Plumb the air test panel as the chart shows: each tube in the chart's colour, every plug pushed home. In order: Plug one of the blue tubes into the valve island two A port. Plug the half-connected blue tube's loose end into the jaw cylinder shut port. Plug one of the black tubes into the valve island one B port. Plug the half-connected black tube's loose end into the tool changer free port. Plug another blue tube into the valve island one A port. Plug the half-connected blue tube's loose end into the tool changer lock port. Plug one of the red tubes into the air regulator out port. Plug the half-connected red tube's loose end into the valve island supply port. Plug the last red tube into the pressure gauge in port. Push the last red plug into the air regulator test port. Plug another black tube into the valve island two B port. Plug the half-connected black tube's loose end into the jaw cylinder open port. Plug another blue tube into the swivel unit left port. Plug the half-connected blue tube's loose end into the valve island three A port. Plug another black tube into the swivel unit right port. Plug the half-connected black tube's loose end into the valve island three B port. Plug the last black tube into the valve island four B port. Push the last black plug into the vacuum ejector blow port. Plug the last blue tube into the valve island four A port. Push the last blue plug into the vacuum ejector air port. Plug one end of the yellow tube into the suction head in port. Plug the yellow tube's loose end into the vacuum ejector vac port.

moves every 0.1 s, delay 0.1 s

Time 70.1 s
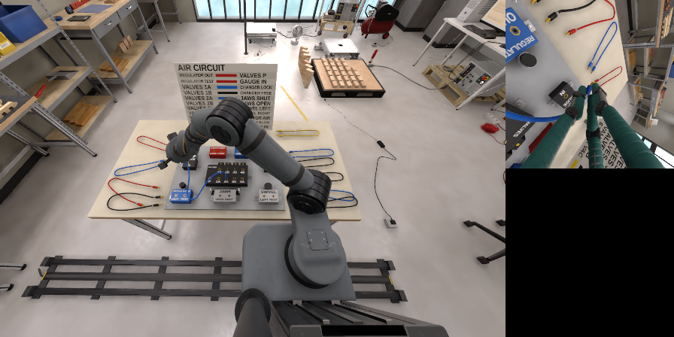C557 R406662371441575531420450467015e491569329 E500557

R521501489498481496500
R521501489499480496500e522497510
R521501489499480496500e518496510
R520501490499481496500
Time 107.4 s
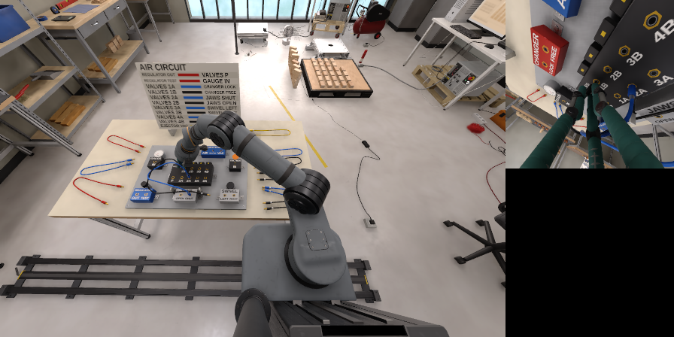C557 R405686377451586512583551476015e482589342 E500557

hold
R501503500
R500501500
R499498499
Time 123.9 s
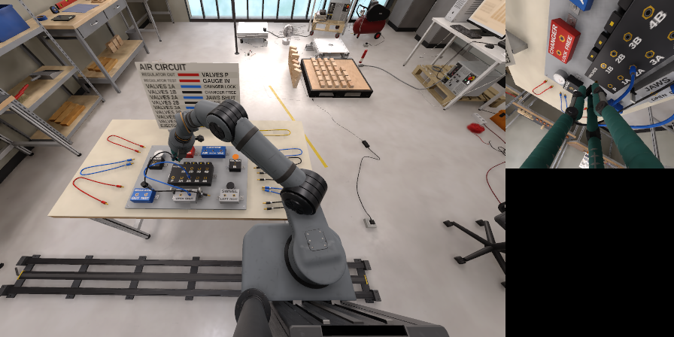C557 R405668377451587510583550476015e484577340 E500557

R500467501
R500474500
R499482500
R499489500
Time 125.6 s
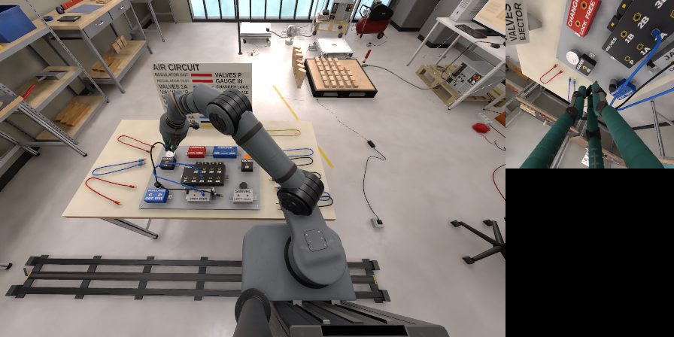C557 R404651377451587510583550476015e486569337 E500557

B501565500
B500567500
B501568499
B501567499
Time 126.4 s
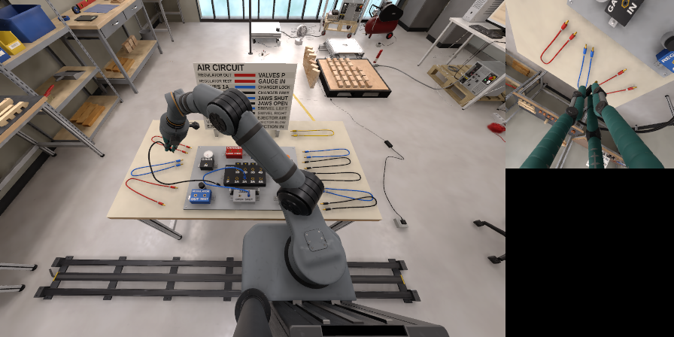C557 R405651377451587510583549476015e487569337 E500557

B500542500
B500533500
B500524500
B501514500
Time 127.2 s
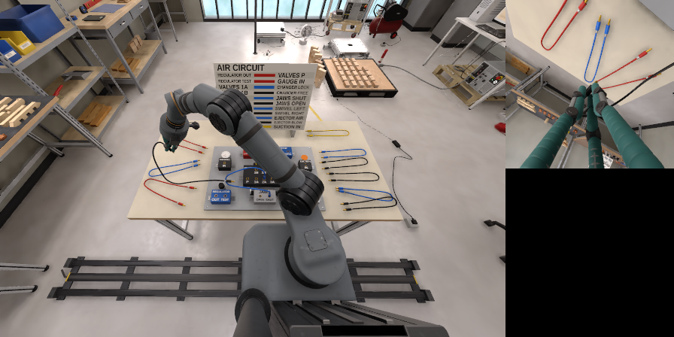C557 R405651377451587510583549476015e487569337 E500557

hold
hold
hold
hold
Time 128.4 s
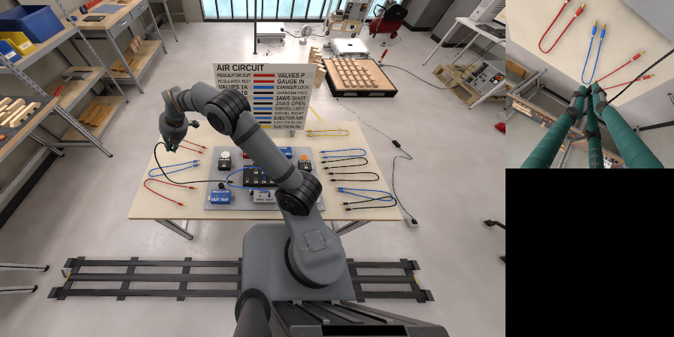C557 R407650376457590508586543475015e485568337 E500557

R524494494496500482500
R525494493496500481500
R527495492495500481500
R529497492495501481500
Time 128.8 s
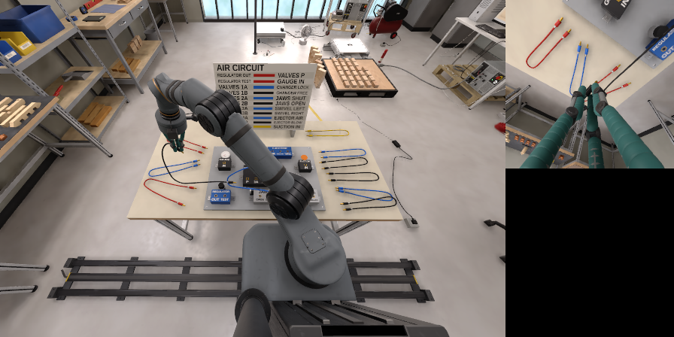C557 R417647374480598503594520473015e479570336 E500557

R532499492496500482500
R536501492496500482500
R540502491496500483500
R542503491496500483500
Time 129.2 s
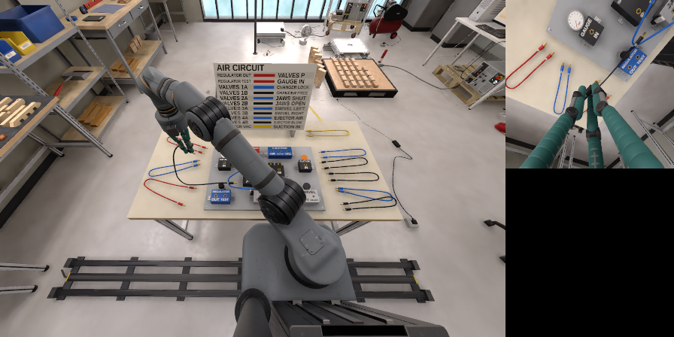C557 R431646371506600497596493472015e472574336 E500557

R544504491496500483500
R544504490495500484500
R542505491495500484500
R538509492496499486500
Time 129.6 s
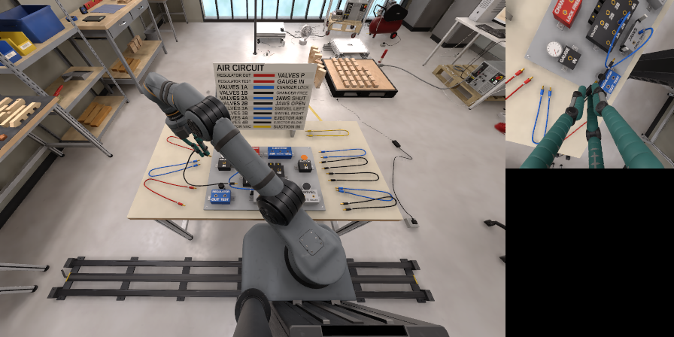C557 R449648367529595491592470473015e473573336 E500557

R531514493497499488500
R522520495498500491500
R513527497499500495500
R505532499
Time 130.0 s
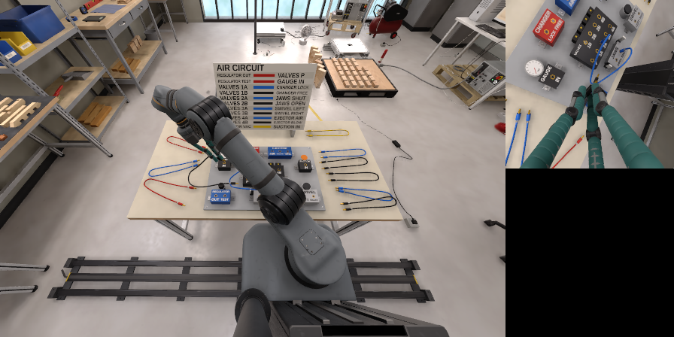C557 R462653364545589487585454475015e473574337 E500557

R501534500500500500500
R500536500
R499536500
R499535500
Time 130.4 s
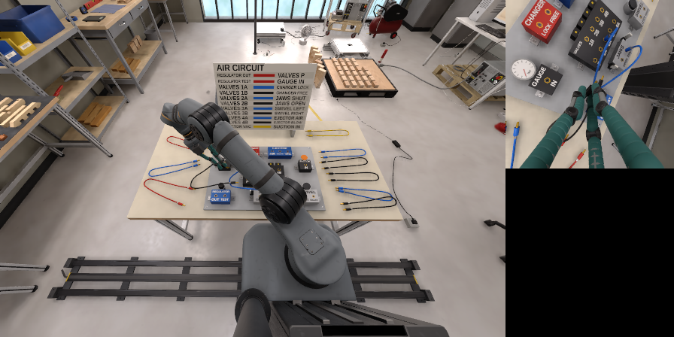C557 R464668364547587487584451476015e471581340 E500557

R500535500
R500536500
R499535500
R499531501
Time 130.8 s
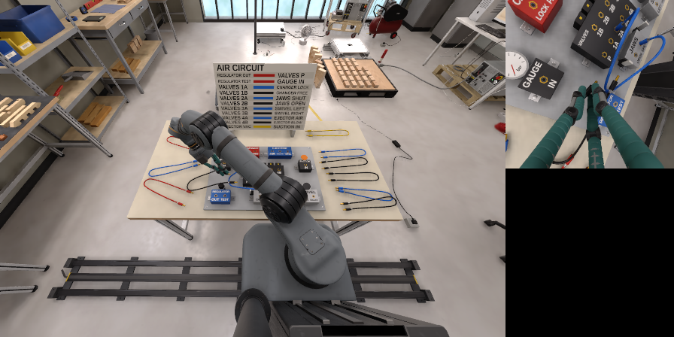C557 R464684364547587487584451475015e469590342 E500557

R499527501
R500520500
R500514500
R500508500
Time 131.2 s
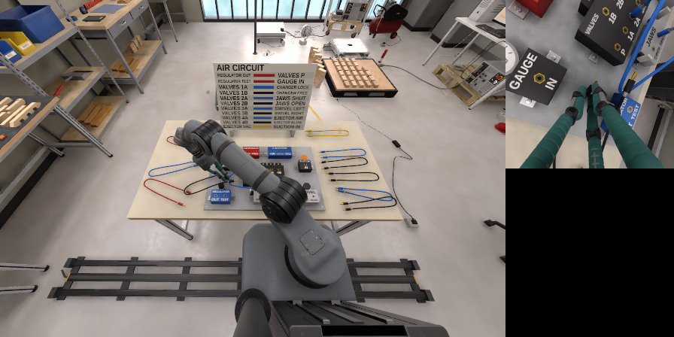C557 R464696364547587487584451476015e467599343 E500557

R500504500
R500502500
hold
hold
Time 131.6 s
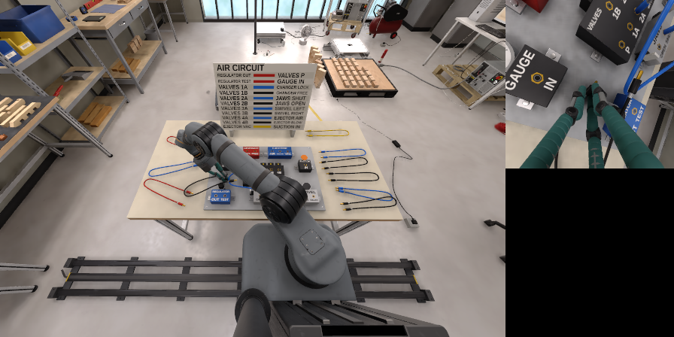C557 R464699364546588487584452475015e467600343 E500557

hold
hold
R500500500500500500510
R500500500500500500509
hold
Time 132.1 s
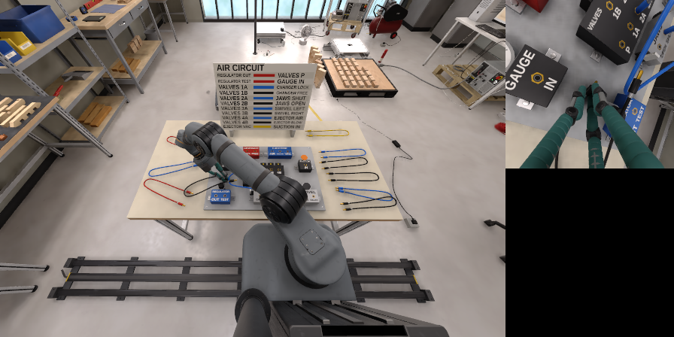C557 R464699364546588487584452475016e467600343 E500557

hold
R500499500
R500497500
R500494500
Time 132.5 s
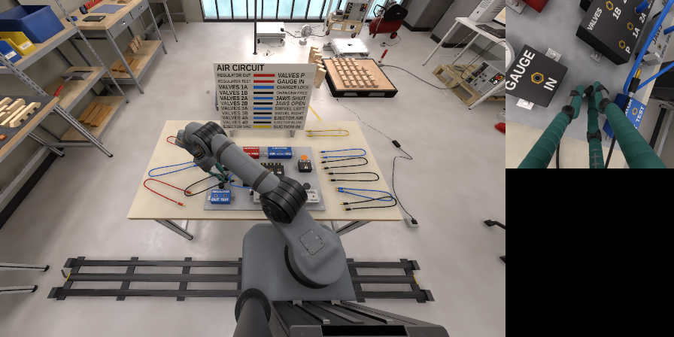C557 R464699364546588487584452475024e467600343 E500557

R499490498
R499485496
R498481492
R497478489
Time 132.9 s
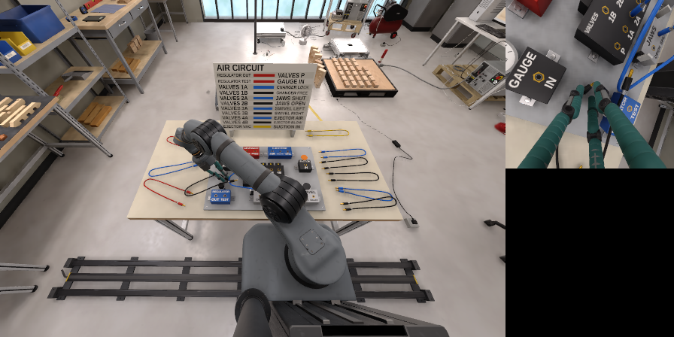C557 R463694363546588487584452475024e467596342 E500557

R497479489500500499500
R497483490
R498488492
R499493494
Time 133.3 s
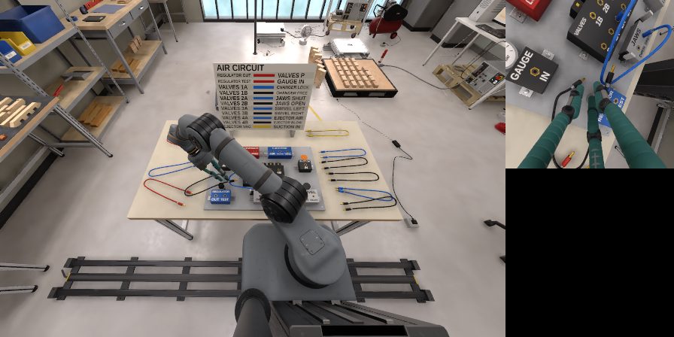C557 R462686359546588488584452475024e467588339 E500557

hold
hold
R500500500
hold
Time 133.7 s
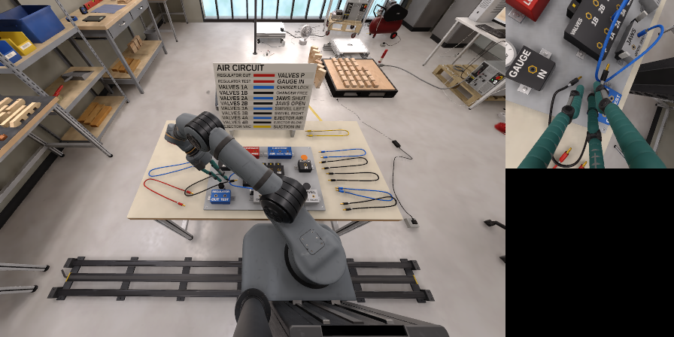C557 R462684357547588487584452475024e467587338 E500557

R500499500
R500496500
R500492500
R500488500
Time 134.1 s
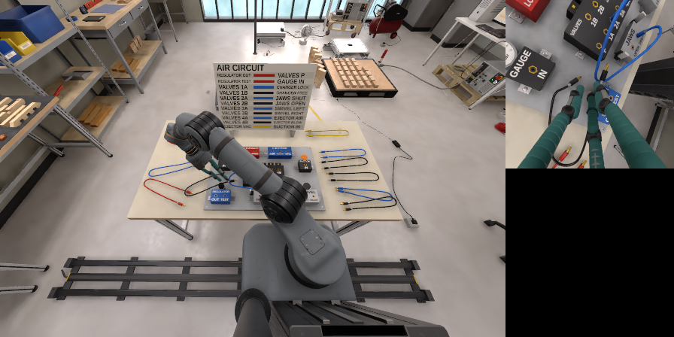C557 R462682357547588487584452475024e468585338 E500557

R500484500
R500483500
R500484500
R500488500
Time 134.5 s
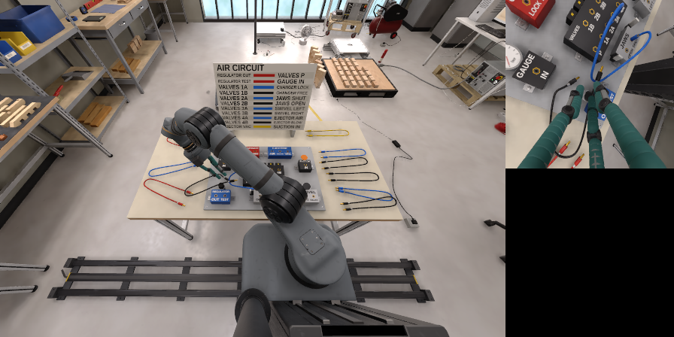C557 R462675357546588487584452475024e469581337 E500557

R500492500
hold
hold
hold
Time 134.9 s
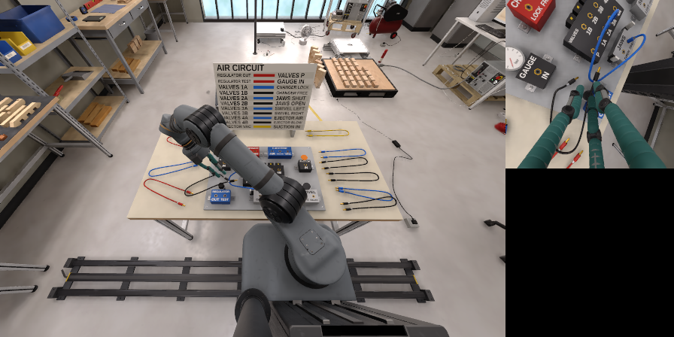C557 R462673357547588487584452475024e469580336 E500557

R501498500
R501493500e501493501
R500486500e501486501
R500480500e500480500
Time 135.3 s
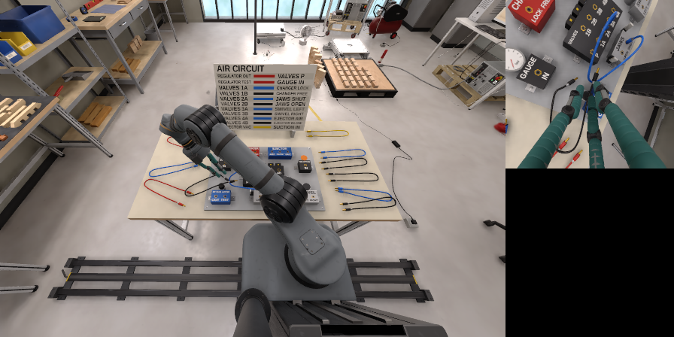C557 R462673357547587487584452475024e470581336 E500557

R500476499e501477499
R500474500e501476499
R500476500e500478499
R500481500e500481500
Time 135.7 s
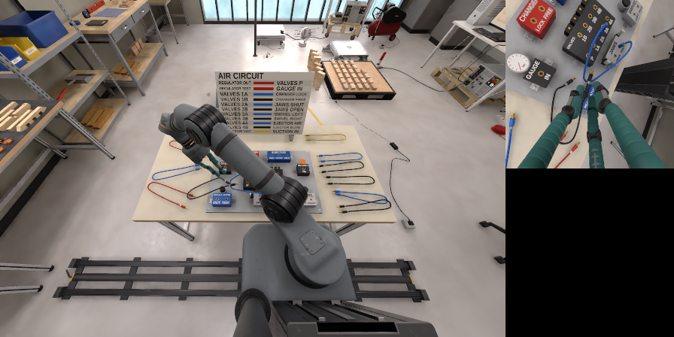C557 R462671357547588487584452475024e470579336 E500557

R499480500e500480500
R500479500e500479500
R500479500e500479500
R500480500e500479500
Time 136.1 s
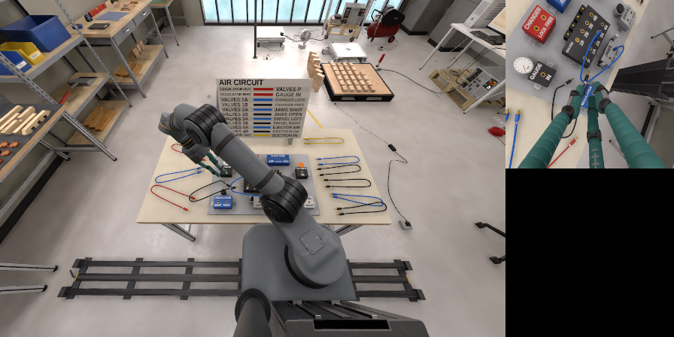C557 R462671357547587487584452475024e470580336 E500557

R500479500e500479500
R500479500e500479500
R500479500e500479500
R500480500e500479500
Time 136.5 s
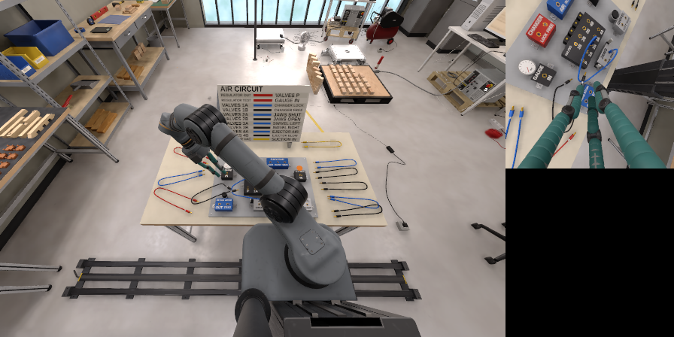C557 R462671357547588487584452475024e470579336 E500557

R500482500e500480501
R500486500e499483501
R500492500e499490501
R500497500
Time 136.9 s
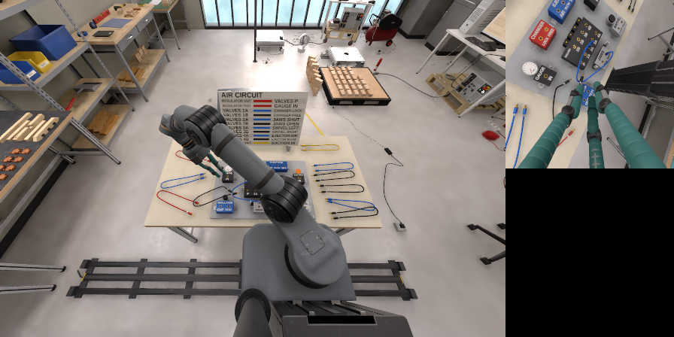C557 R462673357547587487584452475024e469581337 E500557

hold
hold
hold
hold
B500505500
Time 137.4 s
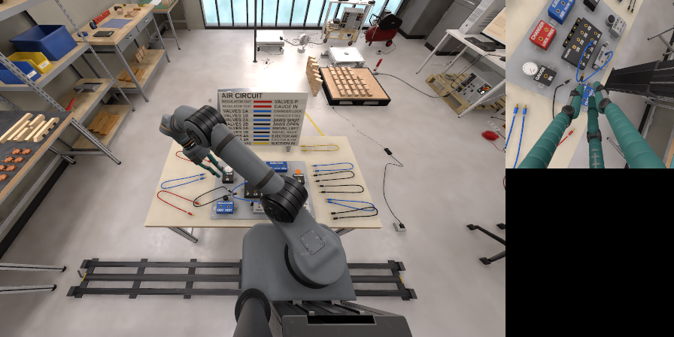C557 R462673357547588487584452475024e469581337 E500557

B500515500
B500527500
B500539500
B500548500
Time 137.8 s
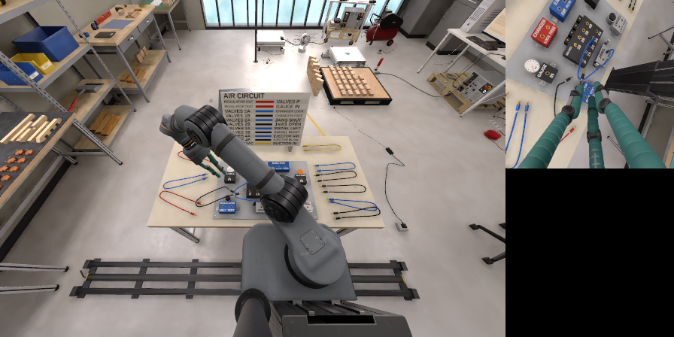C557 R461673357546588487584452475024e468581337 E500557

B500555500
B501561500
B501565500
B500565500
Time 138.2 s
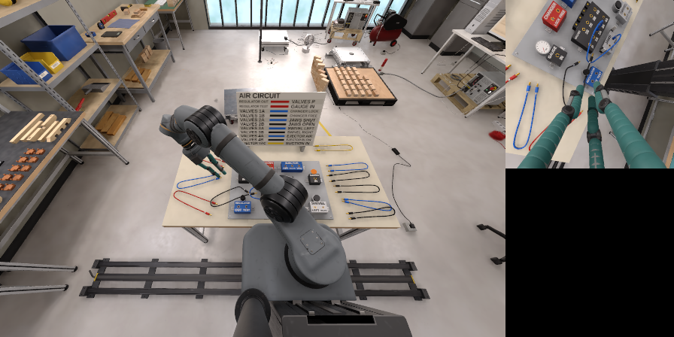C557 R461673357546588487584452475024e465581337 E500557

B500564500
B501561500
B501556500
B500548500
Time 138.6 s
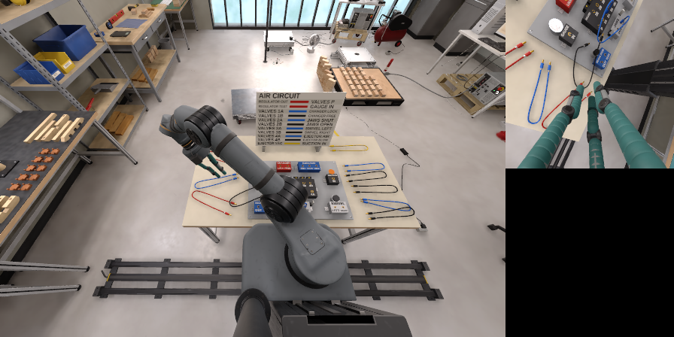C557 R462673357547587487584451475024e470581337 E500557

B500539500
B500529500
B500518500
hold
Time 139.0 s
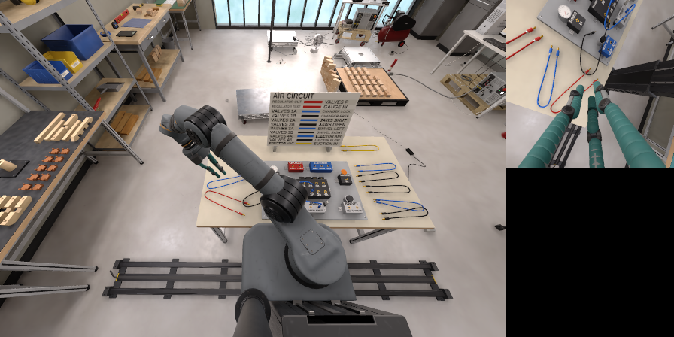C557 R462673357547587487584451475024e470581337 E500557

hold
hold
hold
hold
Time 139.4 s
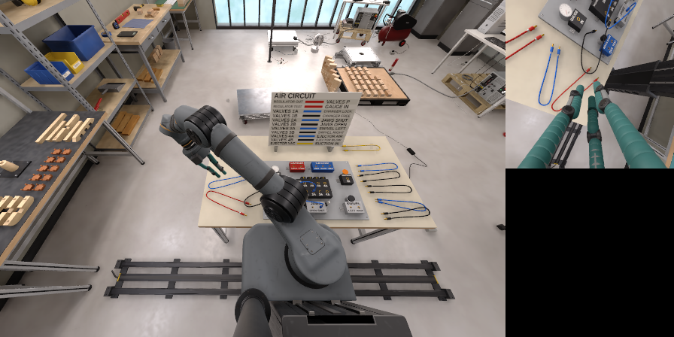C557 R461673357547588487584452475024e469581337 E500557

hold
hold
hold
R505501500500501499500
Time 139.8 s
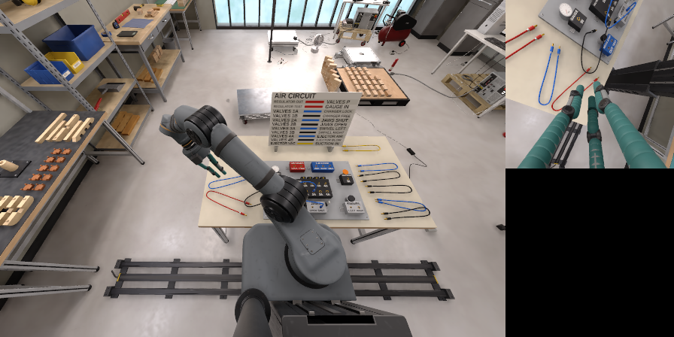C557 R462673357547587487584452475024e469581337 E500557

R511504499500501498500
R521507499501502497500
R530509499502504496500
R539511498502505494500
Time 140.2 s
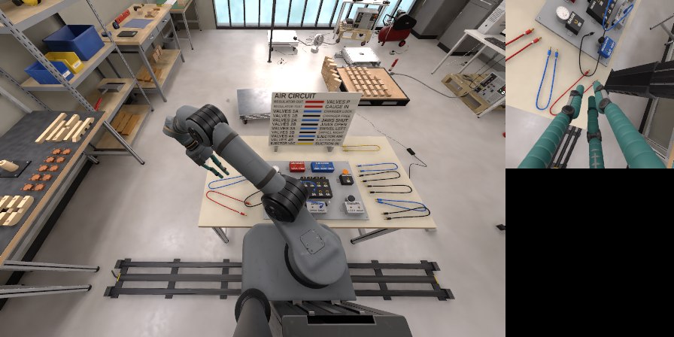C557 R467675357549586487582449474024e471580337 E500557

R544512498501505493500
R546513498501505493500
R547514498502506493500
R547514498502506493500
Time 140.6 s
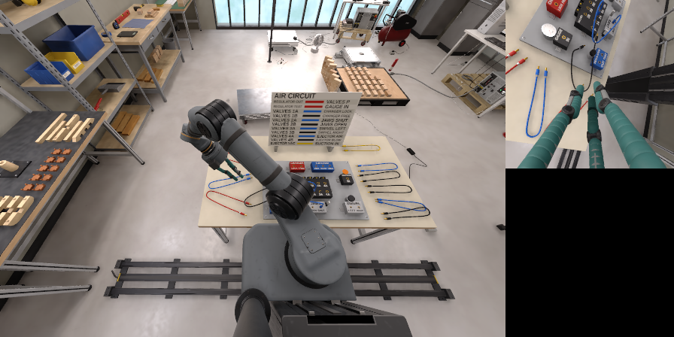C557 R488681356557581484573442465024e479579342 E500557

R547514498502506492500
R547514498502506492500
R547515498502506493500
R547514498502506493500
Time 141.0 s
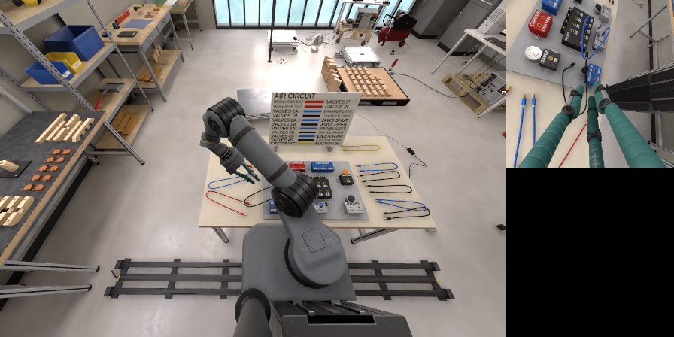C557 R506687355563575482564436458024e483582347 E500557

R547515498502505492500
R543517498502505493500
R536521498501504495500
R526527499501503496500
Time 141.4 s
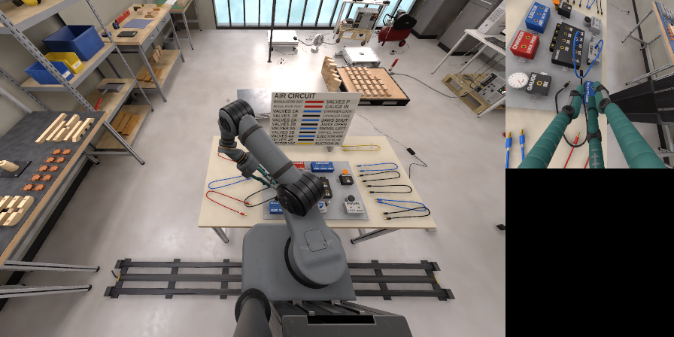C557 R526694355569569478553431451024e490588355 E500557

R518532500501502497500
R509534500
R503534500
R500530500
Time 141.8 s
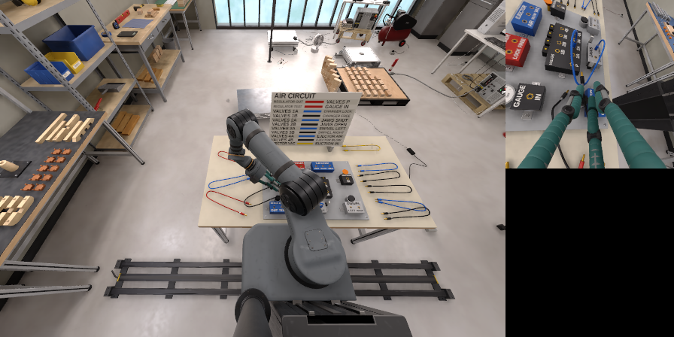C557 R535707354572565476547429448024e492602360 E500557

R499523500
R499515500
R499509501
R500504501
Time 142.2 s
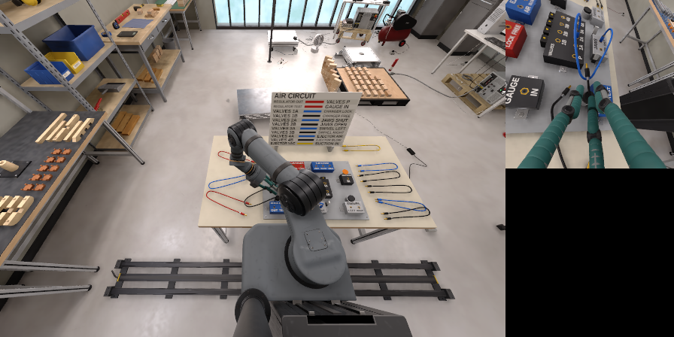C557 R535717354572565476548429449024e491612360 E500557

R500501500
hold
hold
R501501503
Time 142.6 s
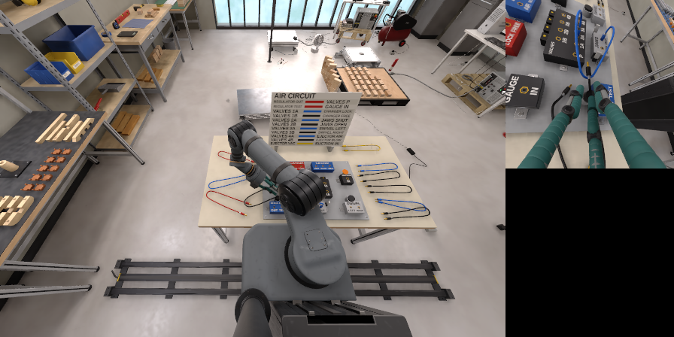C557 R535719354571566476548429448024e491613360 E500557

R503502506
R507503511501501501500
R509504515
R509507516500501501500
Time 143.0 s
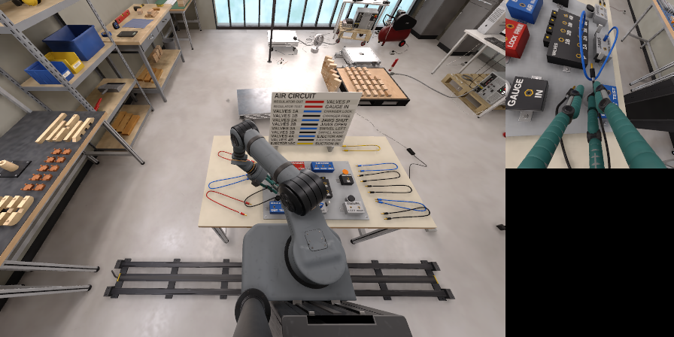C557 R537720358571567476548430447024e494614361 E500557

R507510513500501501500
R505513509501500501500
R503516505
R501517502
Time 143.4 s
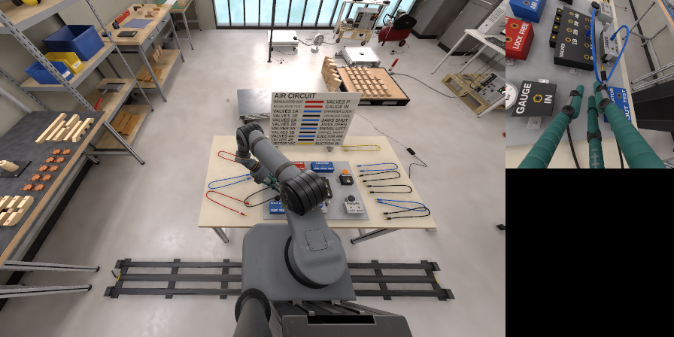C557 R540725363570567476548431447024e499620364 E500557

R499517501
R499516502
R499514503
R499509502
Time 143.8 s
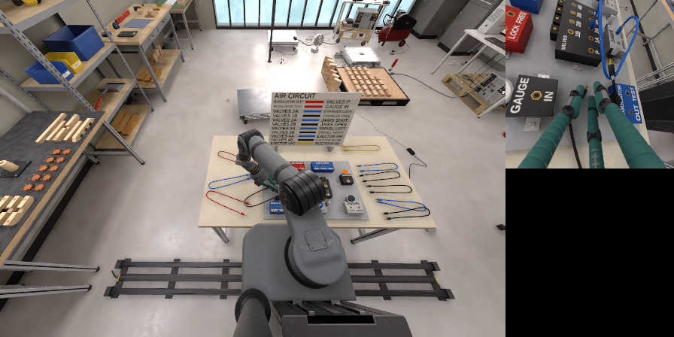C557 R539732364570567476548431447024e499628363 E500557

R499506501
hold
hold
hold
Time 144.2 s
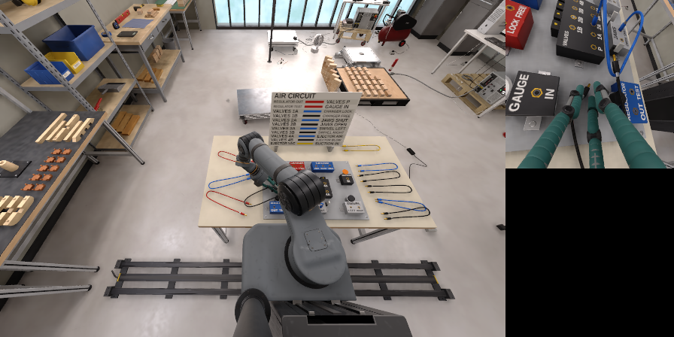C557 R539734364570568476549431447024e499629363 E500557

R500502501
R500504501
R500506501
R500507501
